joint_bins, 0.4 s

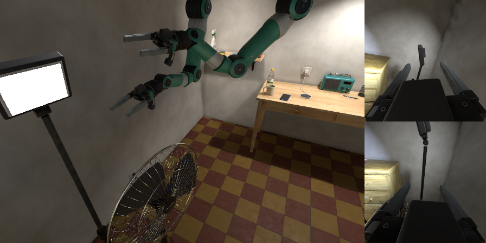R joints 9 5 100 1 -24 -1, 531 -282 1323, 98 -15 -13, -15 -99 0, 80. L joints -53 38 92 -51 -47 58, 480 -206 1543, 95 -31 7, -31 -88 36, 80. Torso joints 627. Base. Camera 969 212 1659, -74 -40 -54, -45 89 -4

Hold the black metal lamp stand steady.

128 127 129 128 128 128 255 128 127 129 128 128 128 255 128 196 82 143
